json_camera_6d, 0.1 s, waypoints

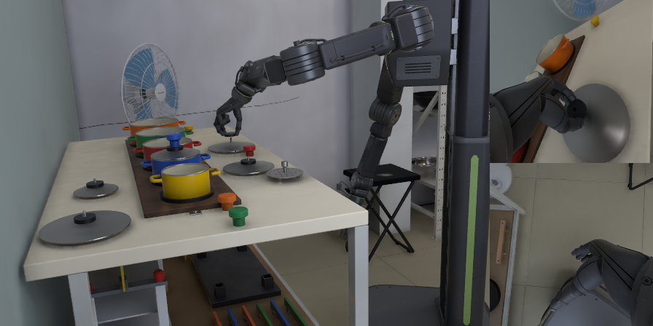R 387 262 1937, -40 79 -46, 11 54 83, 81, tips 13 -10 103, 18 89 104, 3 90 105, -11 90 102, -24 88 86. L -46 -98 1553, 6 97 24, 91 5 -41, 32, tips 12 -17 104, 20 -62 105, 5 -62 105, -8 -36 47, -18 -35 43. Base. Camera 1177, -6 -97 -24
{"right": {"position": [0.387, 0.262, 1.937], "rotation": [-0.911, -0.278, 0.304, 0.112, 0.543, 0.832], "gripper": 0.081, "thumb": [0.013, -0.010, 0.103], "index": [0.018, 0.089, 0.104], "middle": [0.003, 0.090, 0.105], "ring": [-0.011, 0.090, 0.102], "little": [-0.024, 0.088, 0.086]}, "left": {"position": [-0.046, -0.098, 1.553], "rotation": [0.413, -0.241, 0.878, 0.909, 0.047, -0.415], "gripper": 0.032, "thumb": [0.012, -0.017, 0.104], "index": [0.020, -0.062, 0.105], "middle": [0.005, -0.062, 0.105], "ring": [-0.008, -0.036, 0.047], "little": [-0.018, -0.035, 0.043]}, "base": [0.000, 0.000, 0.000]}

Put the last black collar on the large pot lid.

{"right": {"position": [0.388, 0.262, 1.937], "rotation": [-0.911, -0.278, 0.304, 0.112, 0.544, 0.832], "gripper": 0.081, "thumb": [0.013, -0.010, 0.103], "index": [0.018, 0.089, 0.104], "middle": [0.003, 0.090, 0.105], "ring": [-0.011, 0.090, 0.102], "little": [-0.024, 0.088, 0.086]}, "left": {"position": [-0.045, -0.089, 1.555], "rotation": [0.410, -0.238, 0.880, 0.910, 0.045, -0.412], "gripper": 0.018, "thumb": [0.012, -0.026, 0.102], "index": [0.019, -0.057, 0.104], "middle": [0.005, -0.058, 0.104], "ring": [-0.009, -0.036, 0.047], "little": [-0.018, -0.035, 0.042]}, "base": [0.000, 0.000, 0.000]}
